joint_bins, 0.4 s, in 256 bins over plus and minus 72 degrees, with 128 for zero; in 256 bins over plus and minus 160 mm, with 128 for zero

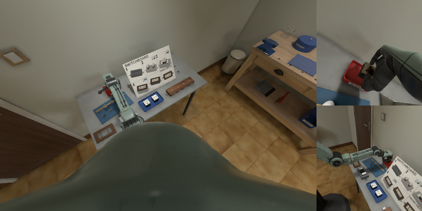R joints -28 31 63 3 -42 -3, 741 381 96, 23 14 -96, 83 48 27, 23, tips 23 27 129, 22 84 131, 8 54 76, -13 52 68. Torso joints 713. Base. Camera 96 -2 875, 49 -2 -87, -3 -100 0

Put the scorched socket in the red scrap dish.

128 137 108 126 133 130 17 128 128 128 128 128 128 128 128 128 128 128 128 128 128 128 128
